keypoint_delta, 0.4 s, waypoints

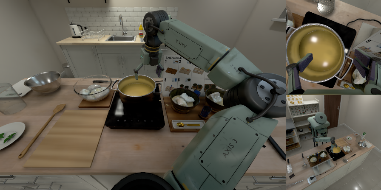R 26 282 491, -8 98 19, 94 1 34, 112. Base. Head 0 40. Camera 459, 0 64 77, 100 0 0

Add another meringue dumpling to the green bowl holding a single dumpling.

R351495522492494505482494530 B500500500
